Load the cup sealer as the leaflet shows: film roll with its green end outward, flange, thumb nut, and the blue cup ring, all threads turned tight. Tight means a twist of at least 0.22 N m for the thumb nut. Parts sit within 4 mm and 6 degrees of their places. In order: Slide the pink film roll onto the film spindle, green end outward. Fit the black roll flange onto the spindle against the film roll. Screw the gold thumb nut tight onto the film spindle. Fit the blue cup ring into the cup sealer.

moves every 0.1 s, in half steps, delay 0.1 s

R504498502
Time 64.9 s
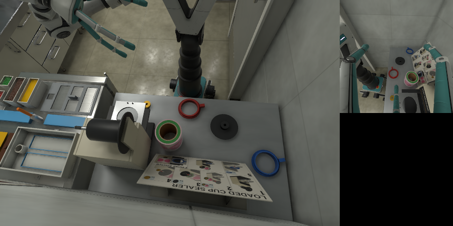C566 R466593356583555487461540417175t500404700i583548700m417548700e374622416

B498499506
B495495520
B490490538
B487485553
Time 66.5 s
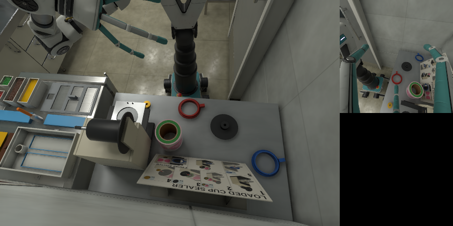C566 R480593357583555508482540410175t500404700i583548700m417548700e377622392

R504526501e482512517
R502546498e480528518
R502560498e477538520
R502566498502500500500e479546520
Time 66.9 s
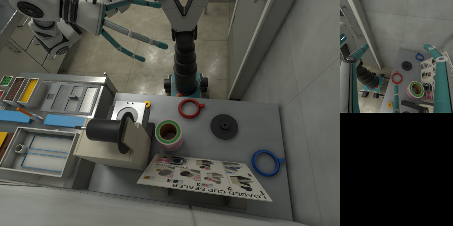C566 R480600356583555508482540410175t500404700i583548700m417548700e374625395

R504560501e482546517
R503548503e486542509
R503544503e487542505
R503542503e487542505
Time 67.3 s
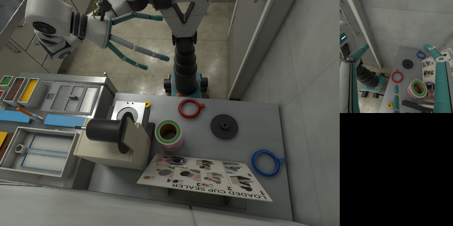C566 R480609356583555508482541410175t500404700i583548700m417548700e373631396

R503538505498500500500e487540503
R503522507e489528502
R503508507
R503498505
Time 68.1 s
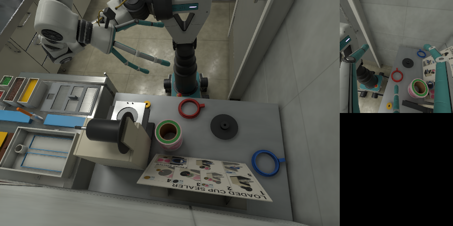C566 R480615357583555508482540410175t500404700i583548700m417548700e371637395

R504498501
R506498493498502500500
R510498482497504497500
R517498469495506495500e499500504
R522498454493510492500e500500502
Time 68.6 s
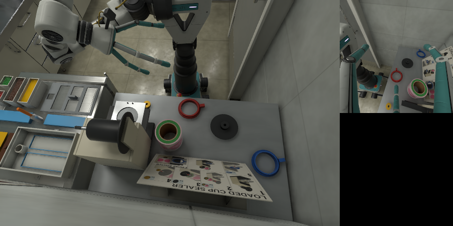C566 R481615355584554506481539410175t500404700i583548700m417548700e371637394

R527500440490512492500e500498500
R531500425486516489500e500502498
R534500411482518488500e503502495
R536500399478522487500e503502495
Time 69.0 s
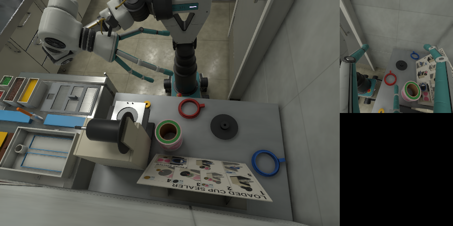C566 R485615346586551499478536409175t500404700i583548700m417548700e372637393

R538500392474522486500e503502495
R538502383468524485500e503502495
R537502377462524486500e506502491
R538502375458524487500e506502489
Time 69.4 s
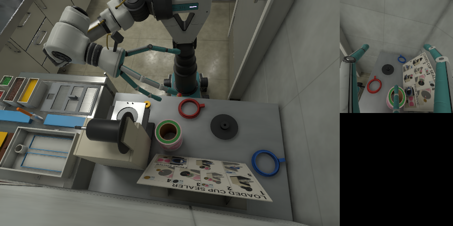C566 R491614326589542482470526408175t500404700i583548700m417548700e373637390

R539500379451522489500e507502487
R541498386445520490500e509500486
R543498399438516493500e509502486
R547496414434512494500e509500486
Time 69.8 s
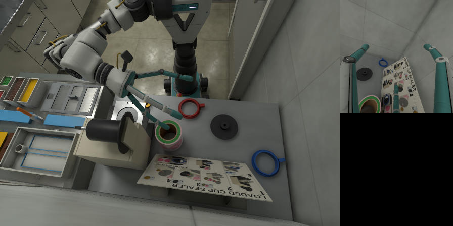C566 R498614301588527460458500409175t500404700i583548700m417548700e376637385

R554496438427506496500e509502486
R560494462422500499500e512500484
R562492489415494504500e512502484
R559486513408490511500e509500488
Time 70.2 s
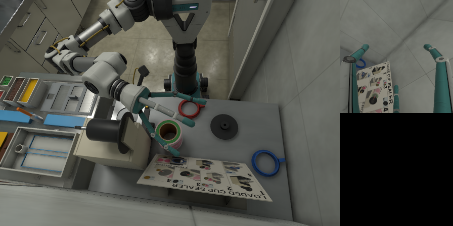C566 R506612290587507451456464418175t500404700i583548700m417548700e378637382

R550480531398488517500e506500493
R538472543386490524500e500498498
R526466551377494530500e497496503
R513462554369500537500e494494507
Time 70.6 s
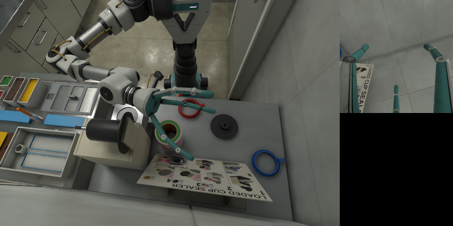C566 R513608294590490457465424445175t500404700i583548700m417548700e379637381

R504458556362504543500e492492510
R499458559354508548500
R502464564350508551500
R511470572345504552500
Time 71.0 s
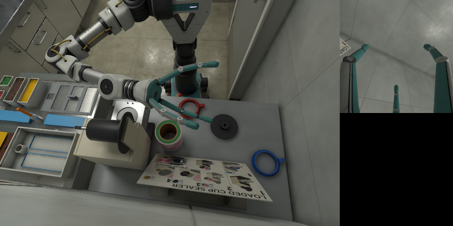C566 R514601303593482467487402518175t500404700i583548700m417548700e378636382

R524478585343498554500
R537492600341488555500
R547510613340480557500
R552532620342468560500
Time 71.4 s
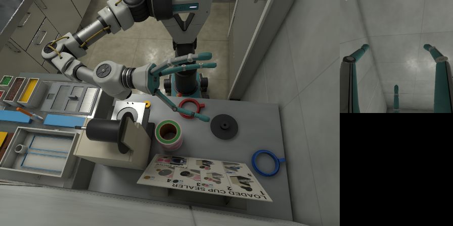C566 R518598320598490484512467593175t500404700i583548700m417548700e378630381

R548554619345460564500e513436480
R536574606353454566500e514428481
R519586584363452566500e514424485
R499592559373452566500e515424489
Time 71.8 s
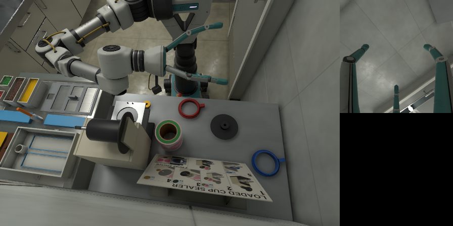C566 R525607338599516501492545589175t500404700i583548700m417548700e379622379

R483592533385452565500e514426493
R469584512396454565500e515428495
R459576493408458564500e512432501
R450564477417462562500e512436501
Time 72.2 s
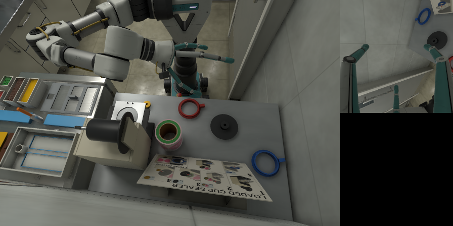C566 R522625346585553502450580533175t500404700i583548700m417548700e382610377

R444550467426466558500e510442508
R443536463435470555500e510446508
R445526463446474552500e508452508
R448520464455478546500e509464506
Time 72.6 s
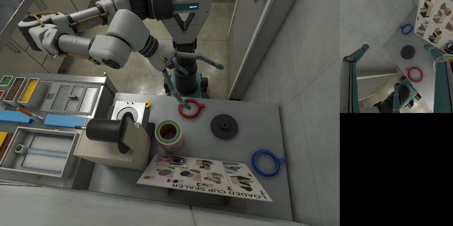C566 R512636340564576488423562486175t500404700i583548700m417548700e384600378

R453512463463482539500e504470509
R461504471468486532500
R470500479476490525500
R481498486484494519500
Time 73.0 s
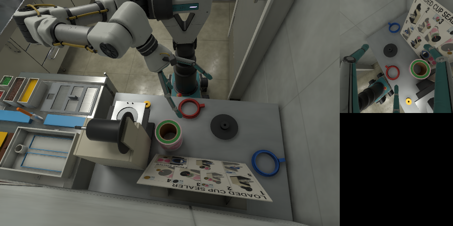C566 R502640333547585475414537464175t500404700i583548700m417548700e386593379

R490498492
hold
hold
hold
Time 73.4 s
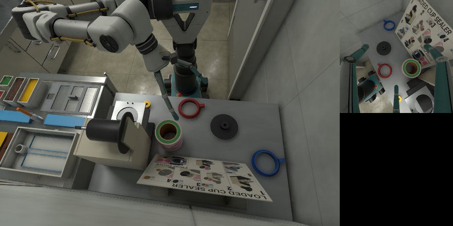C566 R499640330541586470413527459175t500404700i583548700m417548700e386591379

hold
hold
R503498503
R507496504
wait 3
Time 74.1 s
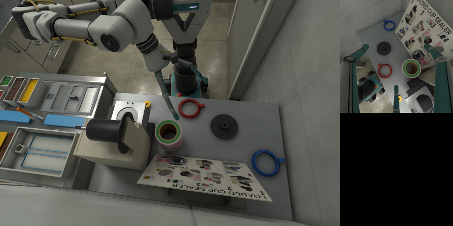C566 R499640330541586470413527460175t500404700i583548700m417548700e387591378

hold
R500504500500500502500t500503500i497498500m503498500
R497512497501500506500t500509500i492496500m508496500
R490526490504502511500t500512500i490494500m510494500
R484538480506504518500t500511500i490494500m510494500
R479552473507504522500t500504501i495497501m505497501
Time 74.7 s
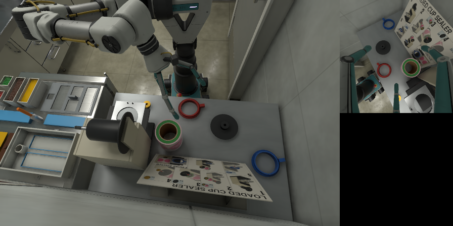C566 R498643329537588471411524460156t500415700i573542700m427542700e388591377

R476562470509506526500t500518502i478487503m522487503e524500473
R472570467511506527500t500503499i498499499m502499499e526498473
R473570465510506529500t500512501i485491501m515491501
R473572465510506529500t500493499i510506498m490506498
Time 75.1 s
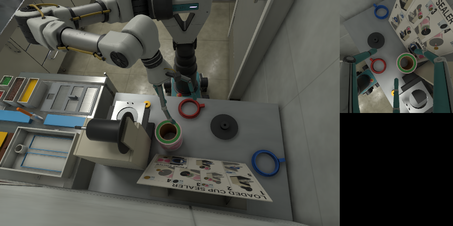C566 R492654324523594475408513464130t500426700i561535701m439535701e393590372

R473572465510506531500
R471572465510506529500i510506498m490506498
R470570467508506528500t500498499
R474568470509506526500
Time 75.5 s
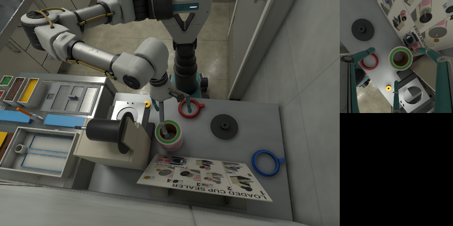C566 R486667318506598481405500468144t500422700i568539700m433539700e400592365

R479564475507506524500
R485556482504504517500
R490544488502502511500e520514484
R495530495e506508493
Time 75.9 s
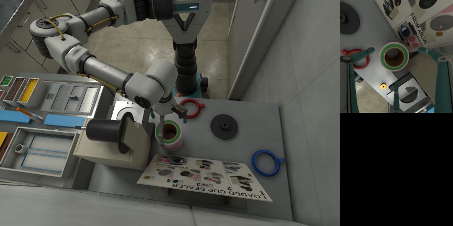C566 R481678314493599485405489470144t500421699i568539700m432539700e406594360

R498516498
R502508502
hold
hold
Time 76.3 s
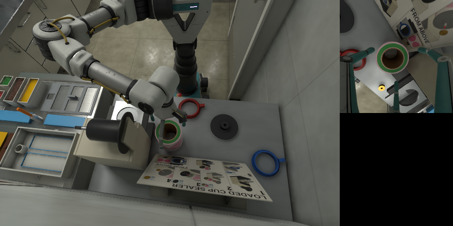C566 R481681313492599485405488470144t500421699i568539700m432539700e406594360

hold
R503502503
R503506505
R504516509
R504524511
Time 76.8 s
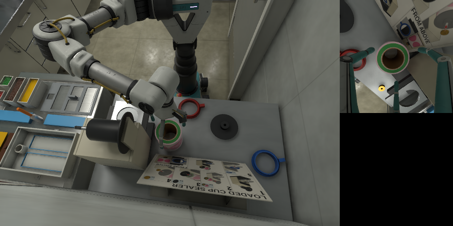C566 R481682314492599485405488470144t500421699i568539700m432539700e406595359

R504536511
R504544509t500503500i498499500m502499500
R503550507t500505500i493496500m507496500
R501552504t500505500i496498500m504498500
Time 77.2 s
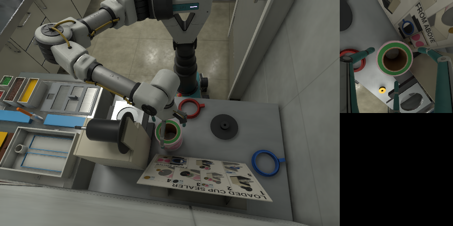C566 R481689315492599485405488470141t500423699i566538700m434538700e406598358

R502550502t500505500i496498500m504498500
R502544502t500505500i497498500m503498500
R502534502t500510501i487492501m513492501
R502522502t500502500i499499500m501499500
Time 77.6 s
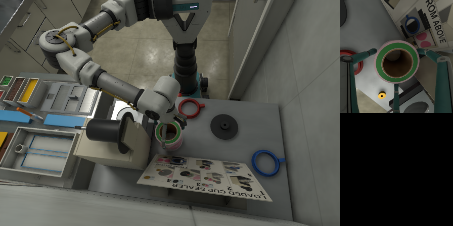C566 R481697315492599485405488470126t500431699i560535700m440535700e407602357

Ri501501500m498501500
Rm495503499
hold
Rt500503500i498499500m502499500
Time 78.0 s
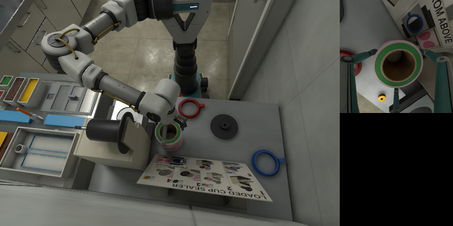C566 R481700315492599485405488470125t500431699i559535700m441534699e407603357

Rt500509500i494496500m507496500
R502498500t500505500i490494500m511494500
Rt500508501i491495501m508496501
Rt500524500i472483499m524486499
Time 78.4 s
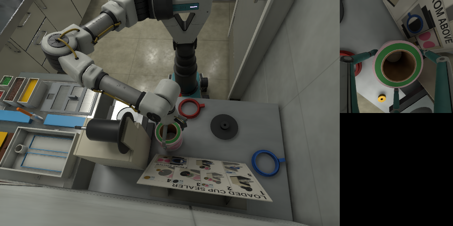C566 R481700315492599485405488470116t500433699i557534700m449530700e407603356

Rt500540497i453472494m541476493
Rt500544495i447468491m547473490
R500494502500500502500i448467490
R502488502i449465490
R502478502
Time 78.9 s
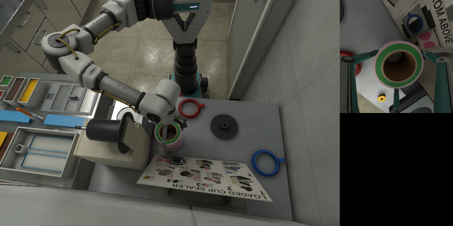C566 R481700315492599485405488470112t500437699i556535700m450529700e407603356

R503468503i449464490e499480506
R503460503
R503460503
R504462501
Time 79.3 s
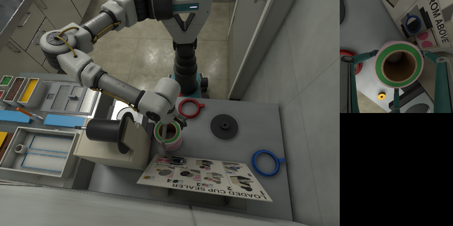C566 R481696315492599485405487470112t500437699i556535700m450529700e407601357

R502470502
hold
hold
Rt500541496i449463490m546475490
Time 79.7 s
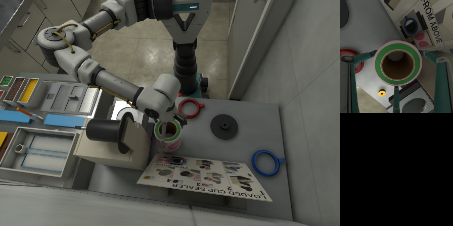C566 R481692315492599485405487470111t500437699i556535700m451528700e407599358

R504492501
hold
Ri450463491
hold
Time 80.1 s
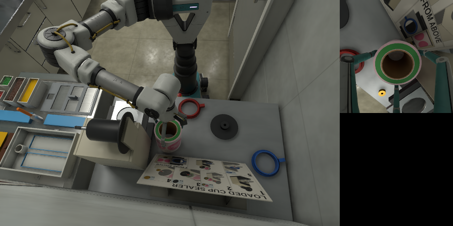C566 R481692315492599485405487470111t500437699i556535700m452529700e407599358

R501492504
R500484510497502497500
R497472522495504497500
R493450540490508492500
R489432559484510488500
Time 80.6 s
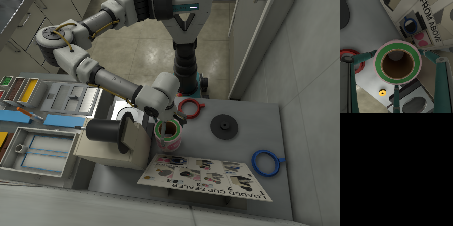C566 R481691316493598484405488471111t500437699i557534700m452529700e406598359

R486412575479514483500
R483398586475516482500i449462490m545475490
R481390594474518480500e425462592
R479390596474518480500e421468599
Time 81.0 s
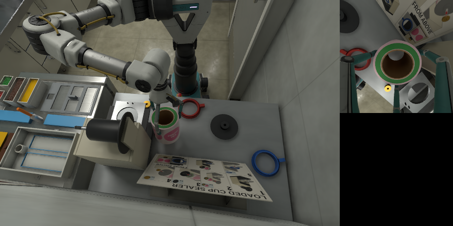C566 R479678326499597474402494479111t500437699i557534700m452529700e395593369

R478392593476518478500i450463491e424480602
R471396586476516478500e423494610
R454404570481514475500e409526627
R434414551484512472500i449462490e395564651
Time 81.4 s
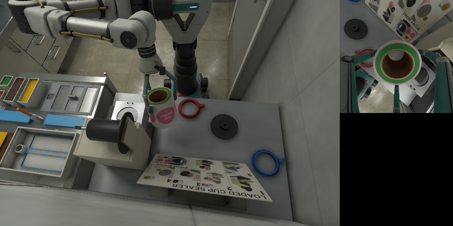C566 R475661340508591459401504489111t500437699i557534700m452529700e383588385

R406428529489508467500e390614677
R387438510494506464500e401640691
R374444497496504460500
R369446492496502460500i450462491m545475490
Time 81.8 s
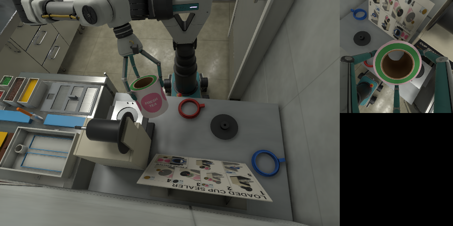C566 R459647346523584452403524494111t500437699i557534700m452529700e363609420

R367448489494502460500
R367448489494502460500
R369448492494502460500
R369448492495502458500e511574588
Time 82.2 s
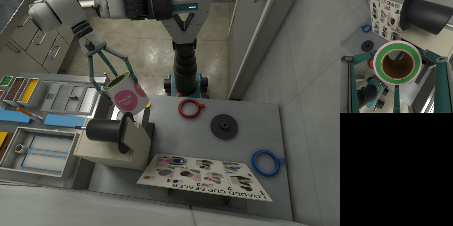C566 R440639344540577451410543495111t500438699i557534700m452530700e360624439

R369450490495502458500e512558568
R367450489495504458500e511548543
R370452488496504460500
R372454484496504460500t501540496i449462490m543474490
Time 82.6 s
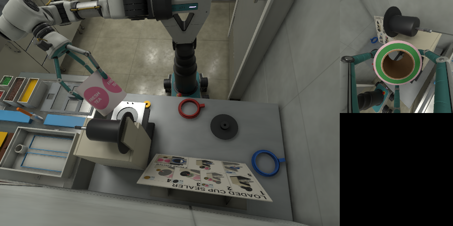C566 R416630341559563449425566495111t500438699i558535700m453530700e362635452

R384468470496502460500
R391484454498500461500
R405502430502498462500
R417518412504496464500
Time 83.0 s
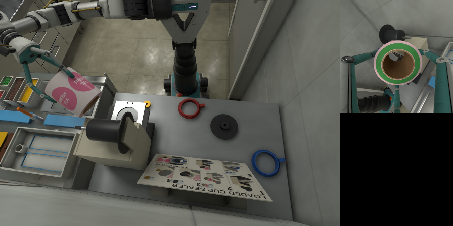C566 R397625336571547448442581495111t500439699i558535700m453531700e361633449

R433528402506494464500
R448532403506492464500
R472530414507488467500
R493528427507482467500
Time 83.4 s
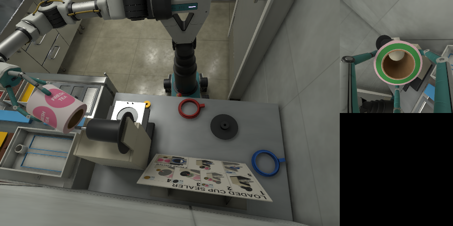C566 R386629322581535453458591496111t500439699i558535700m453531700e360626438

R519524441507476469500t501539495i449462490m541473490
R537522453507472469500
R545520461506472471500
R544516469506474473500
